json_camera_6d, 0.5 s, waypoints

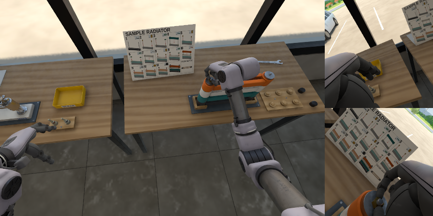R 238 -134 769, 0 43 90, -38 -84 40, 4, tips 15 33 108, 22 59 109, 5 44 64, -12 42 57, -27 39 52. L -383 123 538, 19 37 91, 30 86 -42, 96, tips 15 12 123, 26 -105 124, 5 -106 125, -16 -106 122, -40 -102 103. Base. Head -17 64. Camera 873, 0 -44 -90
{"right": {"position": [0.238, -0.134, 0.769], "rotation": [-0.927, 0.339, -0.162, -0.376, -0.836, 0.401], "gripper": 0.004, "thumb": [0.015, 0.033, 0.108], "index": [0.022, 0.059, 0.109], "middle": [0.005, 0.044, 0.064], "ring": [-0.012, 0.042, 0.057], "little": [-0.027, 0.039, 0.052]}, "left": {"position": [-0.383, 0.123, 0.538], "rotation": [0.936, -0.348, -0.050, 0.297, 0.860, -0.415], "gripper": 0.096, "thumb": [0.015, 0.012, 0.123], "index": [0.026, -0.105, 0.124], "middle": [0.005, -0.106, 0.125], "ring": [-0.016, -0.106, 0.122], "little": [-0.040, -0.102, 0.103]}, "base": [0.000, 0.000, 0.000], "head": [-0.300, 1.120]}

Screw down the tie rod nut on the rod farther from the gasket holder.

{"right": {"position": [0.239, -0.131, 0.768], "rotation": [-0.754, -0.590, 0.288, 0.657, -0.681, 0.323], "gripper": 0.000, "thumb": [0.017, 0.040, 0.105], "index": [0.022, 0.052, 0.106], "middle": [0.005, 0.045, 0.062], "ring": [-0.012, 0.043, 0.055], "little": [-0.027, 0.040, 0.051]}, "left": {"position": [-0.382, 0.123, 0.538], "rotation": [0.936, -0.348, -0.051, 0.297, 0.860, -0.415], "gripper": 0.096, "thumb": [0.015, 0.012, 0.123], "index": [0.026, -0.105, 0.124], "middle": [0.005, -0.106, 0.125], "ring": [-0.016, -0.106, 0.122], "little": [-0.040, -0.102, 0.103]}, "base": [0.000, 0.000, 0.000], "head": [-0.298, 1.120]}
